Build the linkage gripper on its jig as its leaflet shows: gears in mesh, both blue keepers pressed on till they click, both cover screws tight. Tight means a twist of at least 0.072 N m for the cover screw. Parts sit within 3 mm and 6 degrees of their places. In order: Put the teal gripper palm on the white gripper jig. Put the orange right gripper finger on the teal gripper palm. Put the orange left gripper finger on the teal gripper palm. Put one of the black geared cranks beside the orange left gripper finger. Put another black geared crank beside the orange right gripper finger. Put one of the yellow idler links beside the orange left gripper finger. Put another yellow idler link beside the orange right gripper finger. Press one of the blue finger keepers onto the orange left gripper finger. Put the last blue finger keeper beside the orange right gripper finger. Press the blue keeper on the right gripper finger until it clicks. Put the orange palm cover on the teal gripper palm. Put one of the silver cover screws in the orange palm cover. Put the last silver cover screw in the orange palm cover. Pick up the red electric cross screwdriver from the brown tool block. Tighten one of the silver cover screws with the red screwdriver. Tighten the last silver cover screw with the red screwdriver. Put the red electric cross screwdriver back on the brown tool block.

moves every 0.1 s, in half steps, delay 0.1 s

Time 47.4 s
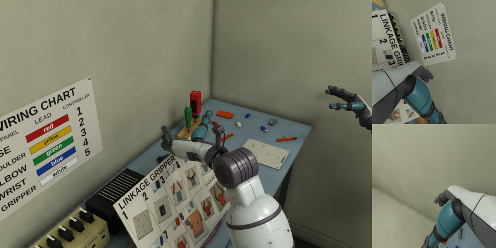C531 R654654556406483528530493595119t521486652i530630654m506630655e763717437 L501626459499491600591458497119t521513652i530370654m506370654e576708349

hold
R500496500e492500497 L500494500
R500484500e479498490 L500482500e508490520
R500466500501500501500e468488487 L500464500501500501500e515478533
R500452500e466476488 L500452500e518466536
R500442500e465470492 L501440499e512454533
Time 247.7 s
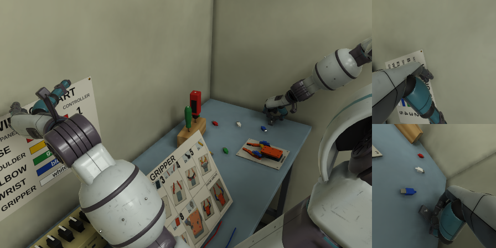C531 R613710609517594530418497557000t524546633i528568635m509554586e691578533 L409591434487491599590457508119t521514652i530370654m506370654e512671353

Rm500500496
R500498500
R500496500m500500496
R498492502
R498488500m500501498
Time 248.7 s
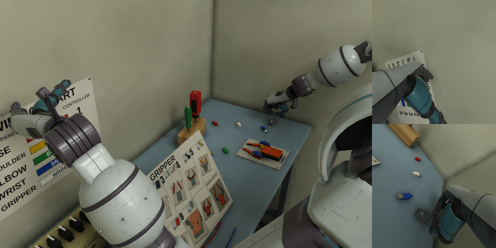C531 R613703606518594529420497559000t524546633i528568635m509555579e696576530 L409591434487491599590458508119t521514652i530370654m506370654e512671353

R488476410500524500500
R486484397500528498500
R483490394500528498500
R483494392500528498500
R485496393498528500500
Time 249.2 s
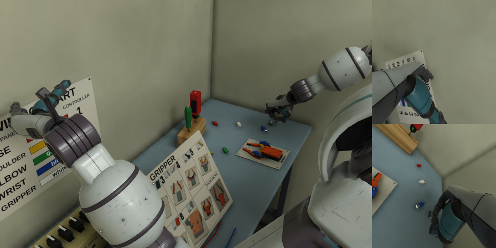C531 R610697582523594525434496575000t524546633i528568635m509555579e702574526 L409591434487491599590457508119t521514652i530370654m506370654e512671353

R485498393498528500500
R485500393498528498500
R483502392500528498500
R483502394500528498500
R484506399498528498500
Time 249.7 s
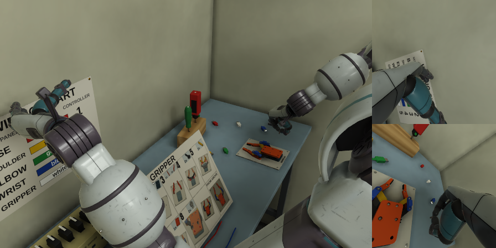C531 R606696555528594519454496589000t524546633i528568635m509555579e697576530 L409591434487491599590458508119t521514652i530370654m506370654e512671353

R486508407498526498500
R489512422498522498500
R492516437498516498500
R494520460498510498500
R496522479498506498500
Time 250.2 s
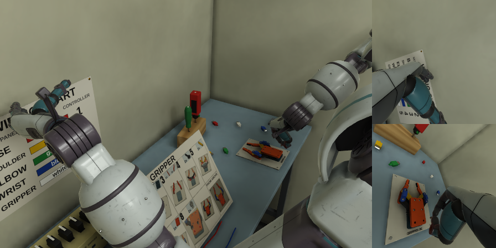C531 R604698534531594513472496596000t524546633i528568635m509555579e683581536 L409591434487491599590457508119t521514652i530370654m506370654e512671353

hold
R500506498
hold
hold
hold
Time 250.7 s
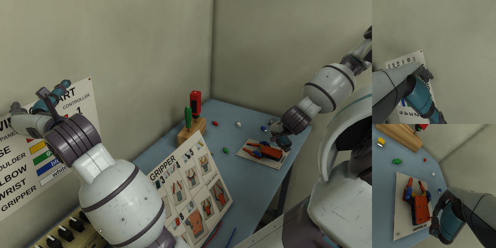C531 R604701533532594512473497596000t524546633i528568635m509555579e679583538 L409591434487491599590458508119t521514652i530370654m506370654e512671353

hold
R497504504491500502500
R497508505481500504500
R499506506480500506500
R501504504487500505500
R500502502493500503500
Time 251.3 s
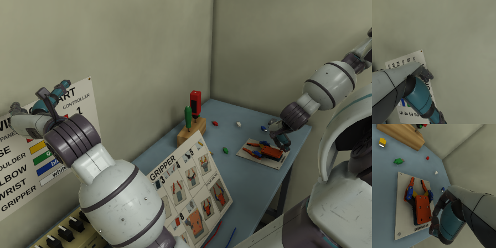C531 R603702533530595503473505596000t524546633i528568635m509555579e683582537 L409591434487491599590458508119t521514652i530370654m506370654e512671353

hold
hold
hold
hold
hold
R502500498
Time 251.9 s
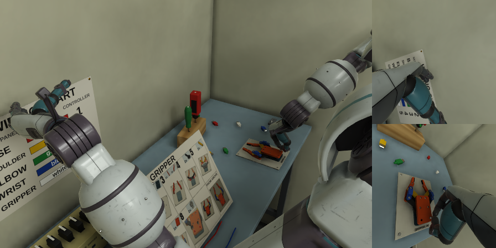C531 R603702533529596500473508596000t524546633i528568635m509555579e684581536 L409591434487491599590457508119t521514652i530370654m506370654e512671353

hold
R500502500i500497499m500501500
hold
R500504500
hold
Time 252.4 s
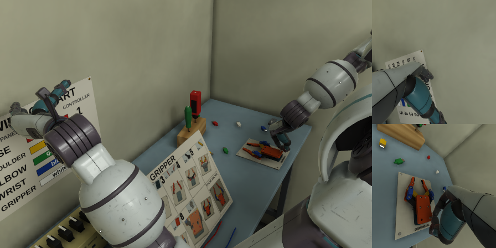C531 R603702533529596500473508596000t524546633i527568636m509556579e684581536 L409591434487491599590457508119t521514652i530370654m506370654e512671353

R500502500
hold
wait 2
R500502500
hold
R500504500
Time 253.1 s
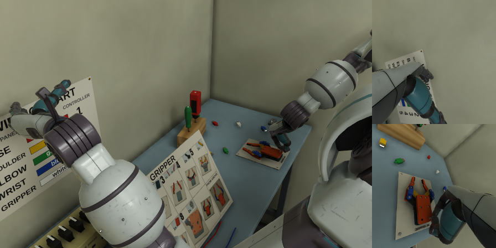C531 R603703533529596500473508596000t524546633i527568636m509556579e684581536 L409591434487491599590458508119t521514652i530370654m506370654e512671353

hold
hold
hold
hold
hold
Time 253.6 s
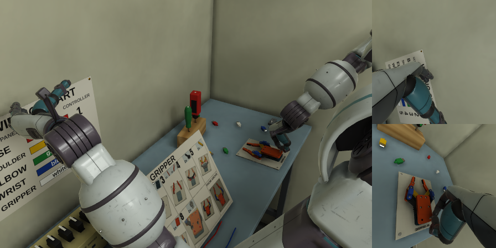C531 R603703533529596500473508596000t524547633i527568636m509556579e683581536 L409591434487491599590457508119t521514652i530370654m506370654e512671353

hold
R500500500i501495498
hold
hold
hold
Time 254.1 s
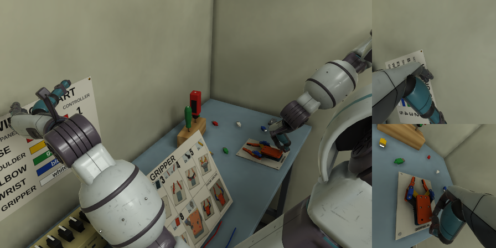C531 R603703533529596500473508596000t524547633i527568636m509556579e684581536 L409591434487491599590457508119t521514652i530370654m506370654e512671353

hold
R502498500
R502496500
R500496500
hold
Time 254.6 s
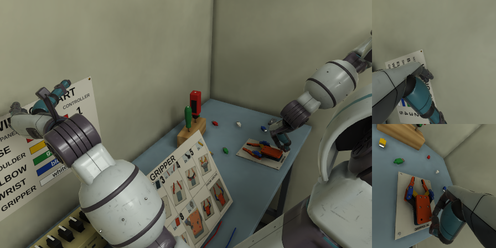C531 R603702533529596500473508596000t524547633i527568636m509556579e684581536 L409591434487491599590457508119t521514652i530370654m506370654e512671353

hold
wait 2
R500500498509500498500
R499500496520500494500e462512517
R497500493526500493500
R495500497526500493500
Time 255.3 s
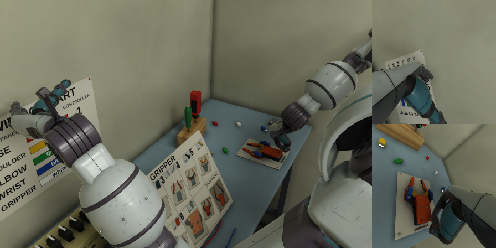C531 R604702533531595506473503596000t524547633i527568636m509556579e681582537 L409591434487491599590458508119t521514652i530370654m506370654e512671353

R498502498522500492500
R500502498520500494500
R501500496517500495500
R499500496515500495500
R500500498511500496500t501503499i501495496
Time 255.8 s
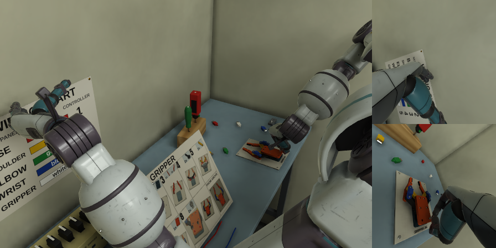C531 R603702533535591524473486595000t524547633i527568636m509556579e670587541 L409591434487491599590458508119t521514652i530370654m506370654e512671353

hold
R500500502502500498500
hold
hold
hold
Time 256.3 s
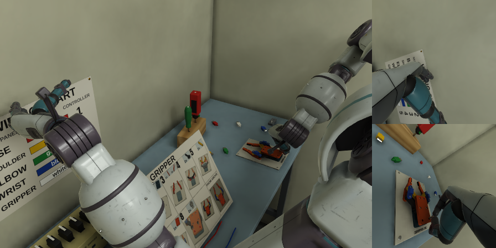C531 R603702533537589528473481594000t525546634i528567635m509556579e667589541 L409591434487491599590458508119t521514652i530370654m506370654e512671353

hold
R500502500498500491500
R500502502495500483500
R498502502495500483500
R498500502497500487500
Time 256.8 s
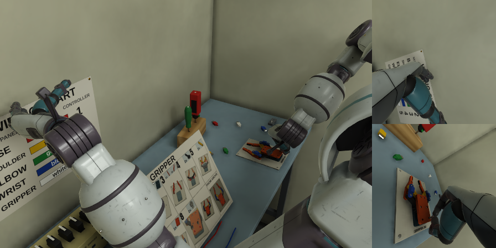C531 R603702533542587527472484595000t525546634i528567635m509556579e665590542 L409591434487491599590458508119t521514652i530370654m506370654e512671353

R500500500
hold
R502500498500500498500
hold
hold
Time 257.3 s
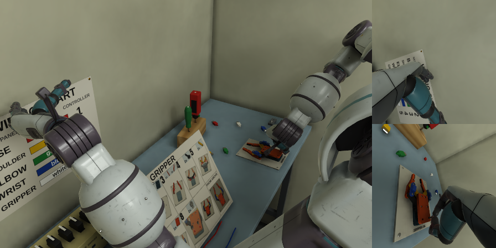C531 R603702533547585526471487595000t525546634i528567635m509556579e663590542 L409591434487491599590458508119t521514652i530370654m506370654e512671353

hold
hold
R502502502
hold
hold
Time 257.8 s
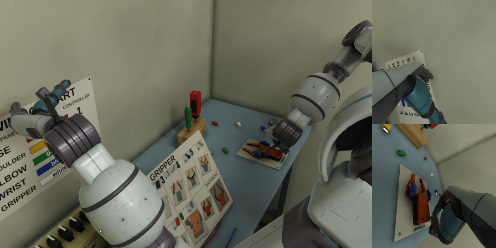C531 R604702533547584526471487595000t525546634i528567635m509556579e663590542 L409591434487491599590457508119t521514652i530370654m506370654e512671353

hold
hold
hold
hold
hold
R498500500
R498498498
R498498498
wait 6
R498500500
R498502500i500496499
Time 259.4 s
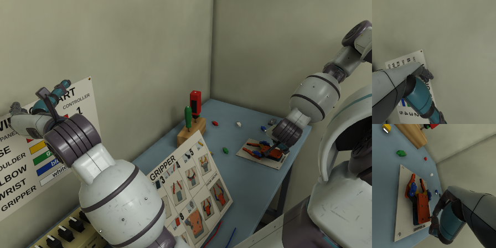C531 R603702533547584526471487595000t525546634i528567635m509556579e663590542 L409591434487491599590457508119t521514652i530370654m506370654e512671353

hold
R500504500
R500504500
hold
R500502500
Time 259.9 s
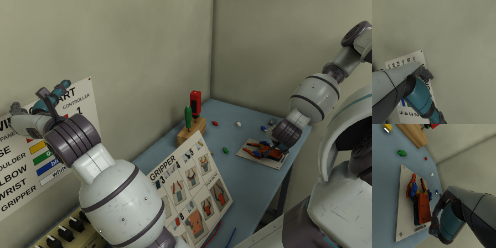C531 R603703533547584526471487595000t525546634i527567636m509556579e662591543 L409591434487491599590457508119t521514652i530370654m506370654e512671353

hold
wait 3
R500502500
Re493496503
R500504500
hold
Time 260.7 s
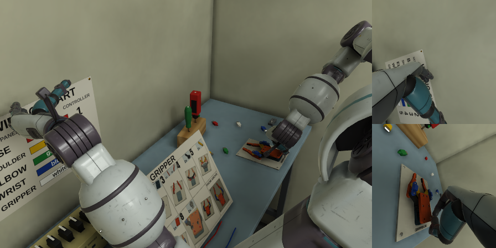C531 R603703533547584526471487595000t525546634i527567636m509556579e662591543 L409591434487491599590457508119t521514652i530370654m506370654e512671353

hold
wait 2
R500502500
R500504500
hold
R500502500
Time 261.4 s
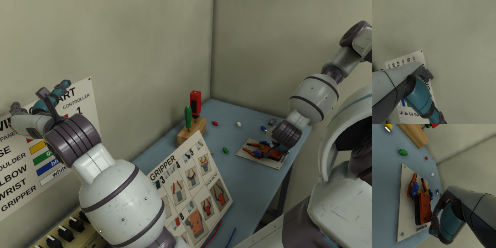C531 R603704533547584526471487595000t525546634i527567636m509556579e661591543 L409591434487491599590457508119t521514652i530370654m506370654e512671353

hold
hold
Rt500502499i501497498
Rt500499500i500499499
Ri500500499
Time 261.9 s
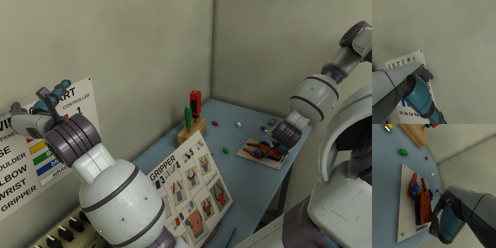C531 R603704533547584526471487595000t525546633i527568636m509556579e661591543 L409591434487491599590457508119t521514652i530370654m506370654e512671353

Rt500498500
R500498500t500498500i500501500
R500498500t500498500i500501500
Rt500495500i499506500m500500501
Rt500495500i499507499m500499506
Rt500497500m500498509
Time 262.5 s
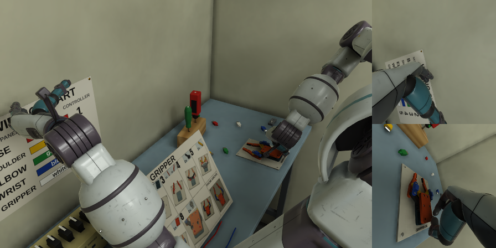C531 R603704533547584526471487595002t525542633i527572636m509556579e661591543 L409591434487491599590458508119t521514652i530370654m506370654e512671353

Rm500498509
Rt500501500m500500507
Rm500501505
Rm500500503
Rm500500502
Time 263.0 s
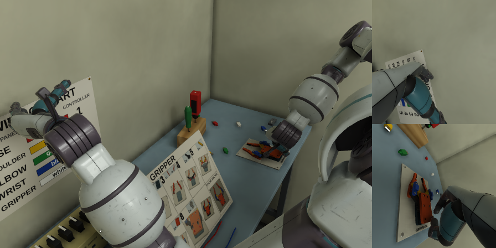C531 R603704533547584526471487595005t524541633i526576635m509554591e661591543 L409591434487491599590457508119t521514652i530370654m506370654e512671353

hold
R498496500
R498488500
R500480500
R500474500
R500472500
R500478500
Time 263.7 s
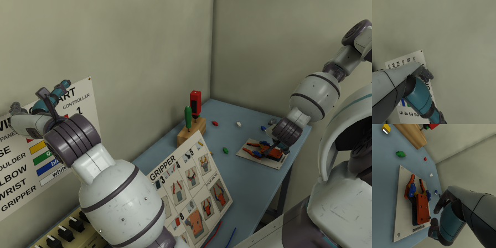C531 R603701533547584526471487595004t524541633i526576635m509554593e663589543 L409591434487491599590458508119t521514652i530370654m506370654e512671353

R500488500
hold
hold
hold
R503490507500498502500t500499500i500501500
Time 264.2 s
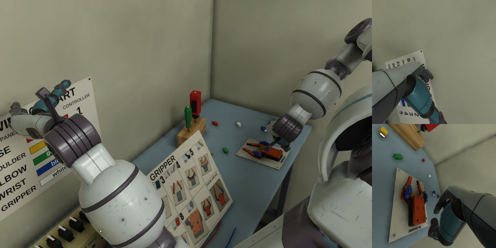C531 R603697533547584526471487595004t524541633i526576635m509554593e665588542 L409591434487491599590457508119t521514652i530370654m506370654e512671353

R505480517500494502500
R510480541497490504500
R514488562495484503500t500499500
R519494586495476505500
R522496601494472507500
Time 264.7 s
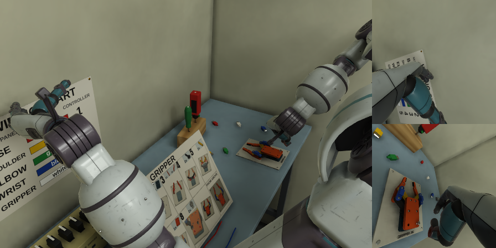C531 R604694540544585527465488593006t524540633i526577635m509554593e675584540 L409591434487491599590457508119t521514652i530370654m506370654e512671353

R525500609492470509500
R524500611492470509500
R524502611492470509500
R522504611490470508500e563484462
R522506613490468508500
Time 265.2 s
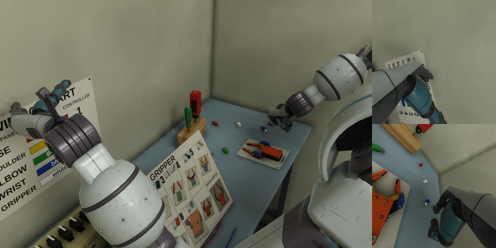C531 R609695567533589531443492582006t524539633i526577635m509554593e697576529 L409591434487491599590458508119t521514652i530370654m506370654e512671353

R522508611490468508500
R523508607493470507500
R521510598493474505500
R516514583493478505500
R511516568495482505500
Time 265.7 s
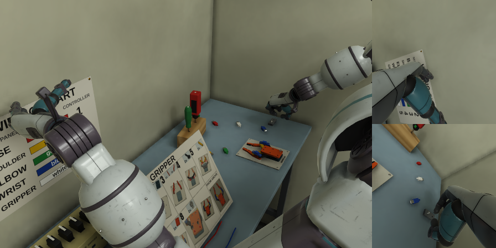C531 R614697594522592531425496566006t524539633i526577635m509554593e703574525 L409591434487491599590458508119t521514652i530370654m506370654e512671353

R510520543497488504500
R505518524498494502500
R502510509
R500504502
hold
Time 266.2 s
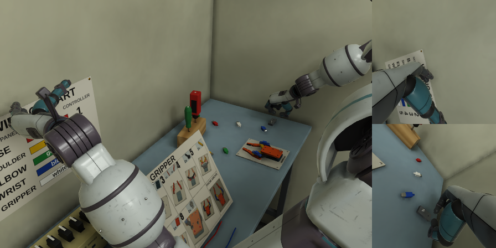C531 R616701604517594529419497558006t524539633i526577635m509554593e699575528 L409591434487491599590457508119t521514652i530370654m506370654e512671353

hold
hold
R492508498
R482516496
R475522495
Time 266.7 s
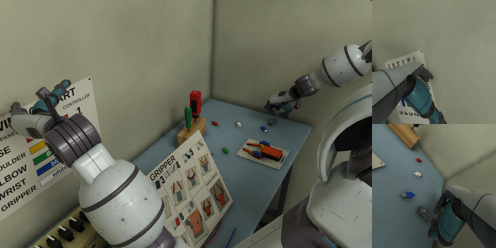C531 R615702604517594530419496558006t524539633i526577635m509554593e699575528 L409591434487491599590458508119t521514652i530370654m506370654e512671353

R473526494502500498500
R475526491
R482524488
R492520490
R497516495
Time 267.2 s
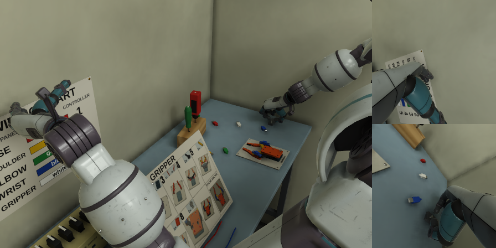C531 R609709602518594531419496558006t524539633i526577635m509554593e693577532 L409591434487491599590457508119t521514652i530370654m506370654e512671353

R500512498
R498510500
hold
hold
hold
R500504500i500501501
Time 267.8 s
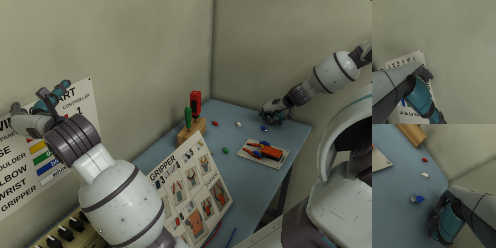C531 R609711601518594531419496558006t524539633i527576635m509554593e691578533 L409591434487491599590457508119t521514652i530370654m506370654e512671353

R500508500
hold
Ri499502502
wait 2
R500500500i499503502
R500492502
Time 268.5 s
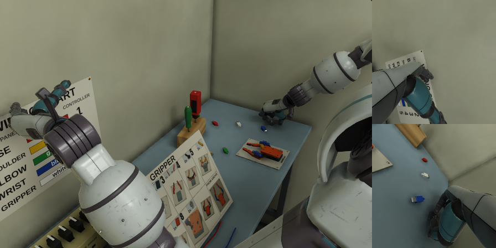C531 R609711601517594531419496558006t524539633i526576634m509554593e691578533 L409591434487491599590457508119t521514652i530370654m506370654e512671353

hold
R500494502i500500501
R500498500i500499499
hold
Ri500499499
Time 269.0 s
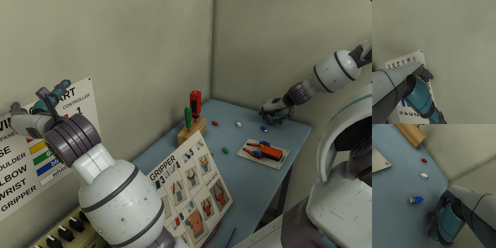C531 R609710602518594531419496558007t524539633i526578636m509554593e691578533 L409591434487491599590458508119t521514652i530370654m506370654e512671353

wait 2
R500500502t500503500i501496500
Rt500505500i501495500
R500500502i501495500
Rt500504500i500495500
Rt500503500i500495500
Rt500503500i501495500
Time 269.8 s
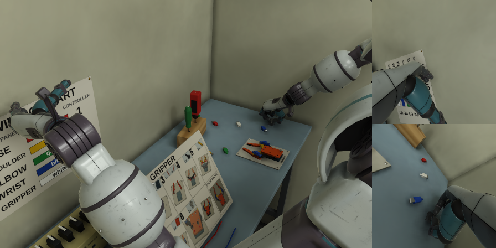C531 R609710602518594531419496558000t524544634i527572636m509554593e691578533 L409591434487491599590458508119t521514652i530370654m506370654e512671353

Rt500503500i501495500
Rt500500499i500499500
Rt500501498i500498498
Rt500503498i500497498m500500496
Rt501504498i501497498
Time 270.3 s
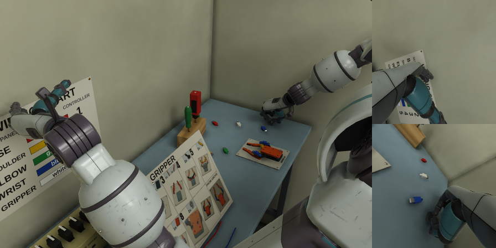C531 R609710602518594531419496558000t524545633i527568636m509554593e691578533 L409591434487491599590457508119t521514652i530370654m506370654e512671353

Rt501505498i501497498m500500496
Ri501496498m500500496
Rm500500496
Rm500500496
Rm500500496
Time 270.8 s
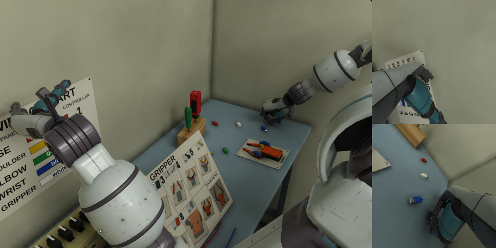C531 R609710602518594531419496558000t524546633i528568635m509554586e691578533 L409591434487491599590457508119t521514652i530370654m506370654e512671353

hold
R500498500m500500496
R500496500
R500492500
R500488500m500501498
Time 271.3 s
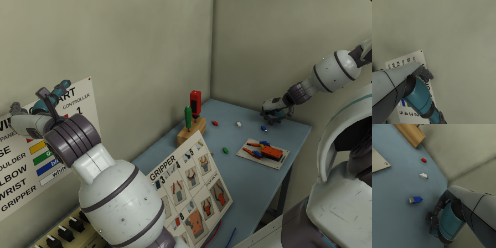C531 R609709602518594531419496558000t524546633i528568635m509554580e691578532 L409591434487491599590457508119t521514652i530370654m506370654e512671353

R500480500
R499470496500502500500
R496462479500506500500
R493460456500512500500
R490464429500518500500
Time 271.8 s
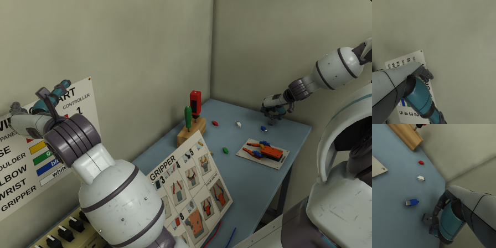C531 R609703600518594530420496560000t524546633i528568635m509555579e695576530 L409591434487491599590458508119t521514652i530370654m506370654e512671353

R488474410500524500500
R484484399500528500500
R483490394500528500500
R483492394498528498500
R483496392498528498500
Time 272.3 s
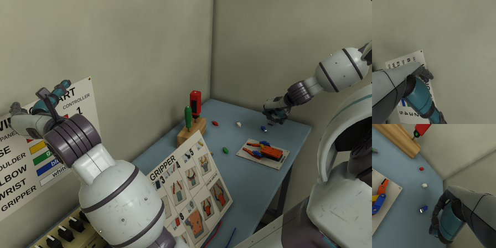C531 R606697578523594526434495575000t524546633i528568635m509555579e699574528 L409591434487491599590457508119t521514652i530370654m506370654e512671353

R483498392498530498500
R483500392500530498500
R483500394500530498500
R483504394500528498500e432522535
R484506399498528498500
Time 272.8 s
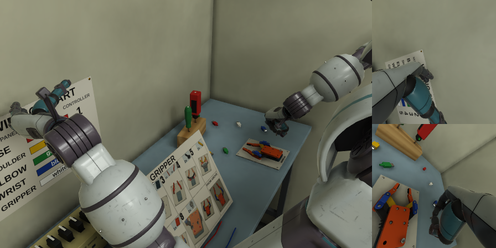C531 R602696551529594520455495589000t524546633i528568635m509555579e691578533 L409591434487491599590458508119t521514652i530370654m506370654e512671353

R485506405498526498500
R491514414499522496500
R491516437501518496500
R492518462500512498500
R496522479
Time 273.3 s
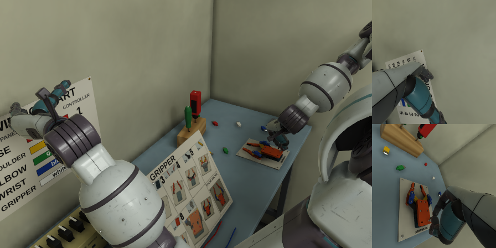C531 R599697529532594514473495596000t524546633i528568635m509555579e674584540 L409591434487491599590457508119t521514652i530370654m506370654e512671353

R499514494
hold
hold
hold
hold
R500506500
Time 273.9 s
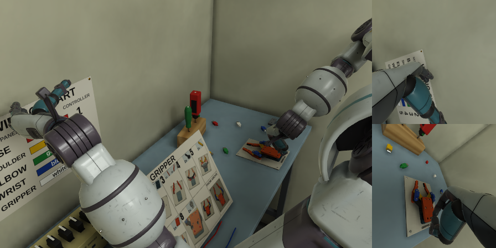C531 R599700526533594513475496597000t524546633i528568635m509555579e670586541 L409591434487491599590457508119t521514652i530370654m506370654e512671353

R498510500
R498510500
R498506500
hold
R500502500
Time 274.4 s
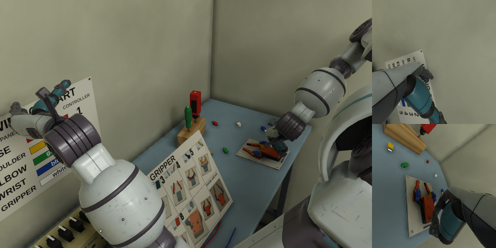C531 R598702526533594513475496597000t524546633i528568635m509555579e669587541 L409591434487491599590457508119t521514652i530370654m506370654e512671353

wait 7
R500502500
R500504500
Re491498502
R500504500
hold
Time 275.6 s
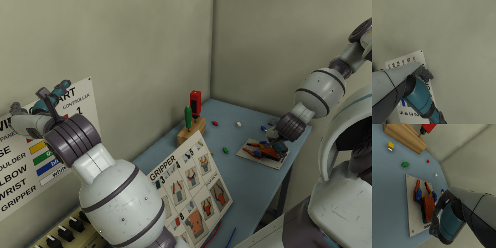C531 R598703526533594513475496597000t524546633i528568635m509555579e668587542 L409591434487491599590457508119t521514652i530370654m506370654e512671353

R500502500
hold
hold
hold
hold
hold
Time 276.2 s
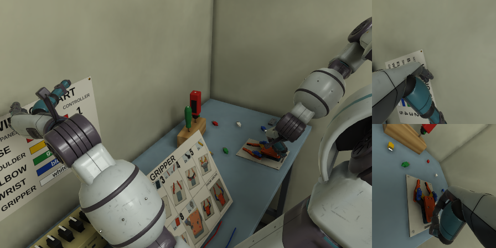C531 R598703526533594513475496597000t524546633i528568635m509555579e667587542 L409591434487491599590457508119t521514652i530370654m506370654e512671353

R500500500
R500498500
hold
R500498502
R500500502
R500502500
R500504500
R500504500t502504498
